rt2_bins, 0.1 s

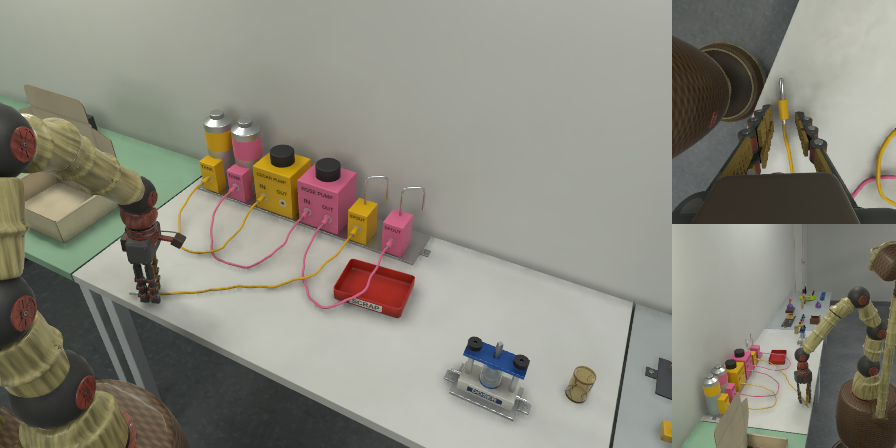R 381 159 22, -5 7 -100, 89 46 -1, 33. Base. Camera -202 -669 954, 68 38 -63, 48 -88 0

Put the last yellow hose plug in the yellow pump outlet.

0 128 128 128 128 128 128 255 128 128 128
